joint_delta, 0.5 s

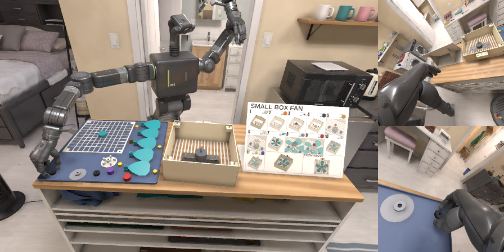R joints 98 79 -101 64 72 -53 36, 475 -707 20, 0 0 -100, 72 -70 0, 18, tips 15 24 125, 15 69 125, 6 44 74, -10 40 66, -22 39 59. L joints 17 135 46 104 133 -92 42, 259 236 442, 0 0 -100, -100 0 0, 96, tips 15 12 123, 21 -106 124, 4 -106 125, -13 -107 122, -28 -104 102. Torso joints 272. Base. Camera 1235 -446 640, -76 35 -55, 40 92 3

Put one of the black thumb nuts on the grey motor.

R500500500500500500500482t500509500i499492500m500501500r500500499l500500499 B500500500
